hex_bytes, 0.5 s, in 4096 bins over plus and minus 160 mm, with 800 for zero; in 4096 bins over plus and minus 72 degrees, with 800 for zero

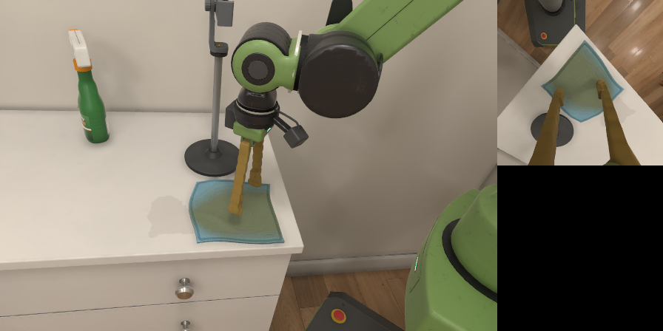R 40 440 462, 1 100 0, -43 0 -90, 67. Camera 491, 7 63 77, 99 -10 0

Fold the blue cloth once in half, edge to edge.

53D9F786F7F4801D32AEE
